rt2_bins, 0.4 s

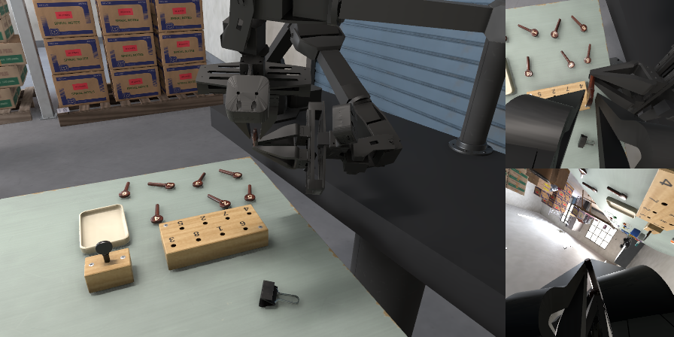R 322 -51 141, 84 -54 4, 42 60 -68, 6. L 344 -28 176, -16 -26 -95, -83 56 -2, 14. Camera 602 426 381, -43 -78 -45, -87 49 -1

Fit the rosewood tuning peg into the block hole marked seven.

0 128 128 128 128 128 128 255 128 128 131 127 127 128 200
